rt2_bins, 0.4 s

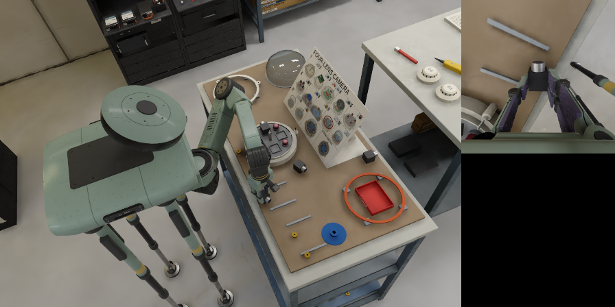R 427 -111 53, 0 0 -100, -91 -40 0, 33. Base. Camera 236 -816 1312, 9 60 -80, 93 -33 -14

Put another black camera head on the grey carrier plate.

0 136 153 157 128 129 75 203 128 128 128
